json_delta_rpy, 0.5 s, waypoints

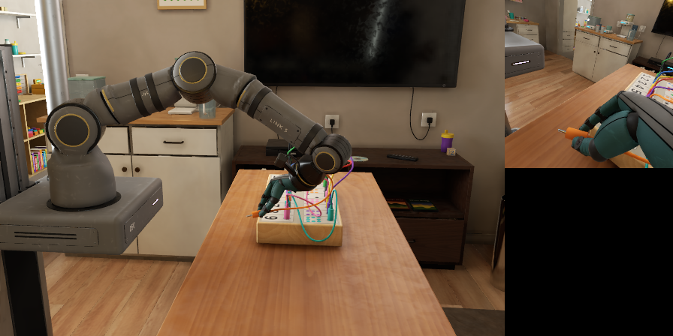R 434 62 105, -54 -16 -83, -27 96 0, 2, tips 14 28 104, 14 48 106, 6 38 53. Base. Camera 513 -904 465, -10 96 -26, 99 10 0

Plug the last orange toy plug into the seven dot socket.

{"arm": {"position": {"x": -4.1, "y": 39.8, "z": 80.0}, "rotation": {"roll": 6.9, "pitch": -22.5, "yaw": -5.9}, "grip": 0.00, "thumb": {"thumb_x": 2.9, "thumb_y": 29.4, "thumb_z": -14.1}, "index": {"index_x": 5.9, "index_y": -30.3, "index_z": -17.2}, "middle": {"middle_x": 0.0, "middle_y": 0.1, "middle_z": 0.2}}, "base": {"forward": 0.4, "left": -0.3, "turn_left": 0.0}}
